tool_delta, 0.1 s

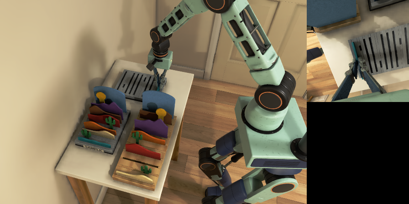R 32 963 943, -1 100 -1, -96 0 27, 5. Base. Camera 1823, 0 76 65, 100 0 0

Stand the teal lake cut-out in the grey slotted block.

R500500508500500500495 B500500500
